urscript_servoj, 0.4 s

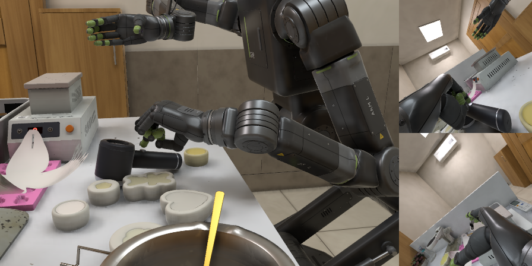R joints 117 35 -109 140 0 -73 -173, 458 30 280, 40 91 -14, 92 -39 8, 96, tips 15 -12 123, 21 106 124, 4 106 125, -13 107 122, -28 104 102. L joints -14 13 30 136 81 -50 -47, 398 257 71, 66 -35 -67, -59 31 -74, 0, tips 21 -44 80, 18 -48 125, 6 -44 74, -10 -40 66, -23 -39 59. Torso joints 175. Camera 388 927 284, -13 -95 -28, -99 14 -1
servoj([2.0370, 0.6146, -1.9048, 2.4502, 0.0057, -1.2733, -3.0112]) # right
rq_move(0) # right
set_thumb([0.015, -0.012, 0.123]) # right
set_index([0.021, 0.106, 0.124]) # right
set_middle([0.004, 0.106, 0.125]) # right
set_ring([-0.013, 0.107, 0.122]) # right
set_little([-0.028, 0.104, 0.102]) # right
servoj([-0.2499, 0.2355, 0.5224, 2.3757, 1.4142, -0.8671, -0.8178]) # left
rq_move(255) # left
set_thumb([0.021, -0.044, 0.080]) # left
set_index([0.018, -0.048, 0.125]) # left
set_middle([0.006, -0.044, 0.074]) # left
set_ring([-0.010, -0.040, 0.066]) # left
set_little([-0.023, -0.039, 0.059]) # left
set_torso([0.175])

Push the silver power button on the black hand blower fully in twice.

servoj([2.0355, 0.6143, -1.9056, 2.4485, 0.0043, -1.2722, -3.0109]) # right
servoj([-0.2612, 0.2147, 0.5082, 2.3404, 1.4382, -0.8568, -0.8874]) # left
set_middle([0.006, -0.044, 0.075]) # left
set_little([-0.022, -0.039, 0.059]) # left
